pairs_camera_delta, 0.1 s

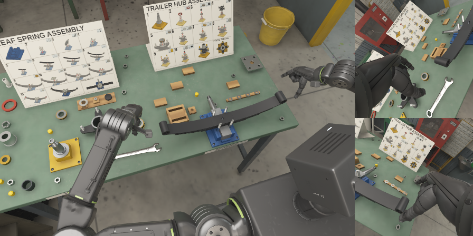R 423 -122 960, -27 52 81, -32 -84 43, 60, tips 12 -10 103, 12 89 104, 5 36 62, -8 34 55, -18 33 50. L -132 19 847, -3 48 87, -14 86 -48, 38, tips 13 -5 104, 12 -74 105, 6 -37 62, -8 -34 55, -18 -33 50. Base. Camera 988, 3 -48 -88

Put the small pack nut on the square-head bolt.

R: position x=+1 y=+1 z=+9 rotation rx=-0.8 ry=-0.2 rz=-9.7 grip=-1 thumb thumb_x=+0 thumb_y=+1 thumb_z=+0 index index_x=+0 index_y=+0 index_z=+0 middle middle_x=+0 middle_y=+0 middle_z=-1 ring ring_x=+0 ring_y=+0 ring_z=+0 little little_x=+0 little_y=+0 little_z=+0 | L: position x=+0 y=+0 z=+0 grip=-1 thumb thumb_x=+0 thumb_y=+0 thumb_z=+0 index index_x=+1 index_y=-1 index_z=+0 middle middle_x=+0 middle_y=+0 middle_z=-1 ring ring_x=+0 ring_y=+0 ring_z=-1 little little_x=+0 little_y=+0 little_z=+0 | base forward=+0 left=+0 turn_left=+0.0
